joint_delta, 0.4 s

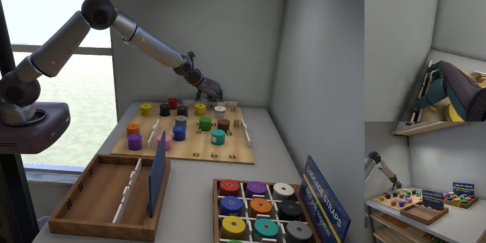R joints -11 49 16 75 -14 10 44, 704 306 48, 5 52 -85, 100 -9 1, 60, tips 15 -5 125, 15 95 125, 6 44 67, -10 41 60, -21 40 55. Torso joints 598. Base. Camera 576 -857 455, 1 91 -41, 100 0 2

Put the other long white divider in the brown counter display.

R509464515488507549495484t500506501i501494501m500500499r499500499l500500500
